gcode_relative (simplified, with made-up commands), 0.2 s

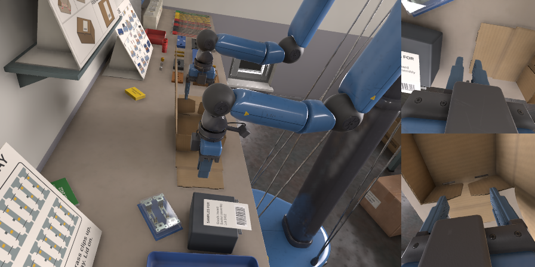R 464 -167 87, 1 0 -100, 100 -1 1, 76. L 463 244 93, 0 0 -100, 1 -100 0, 20. Base. Camera 575 788 623, -13 -79 -59, -99 4 15

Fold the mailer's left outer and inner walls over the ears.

T1 G91 G1 X0.0 Y0.0 Z0.0 A0.0 B0.0 C0.0 S75.7
T2 G91 G1 X-0.1 Y0.2 Z-36.2 A0.0 B0.0 C0.0 S0.0
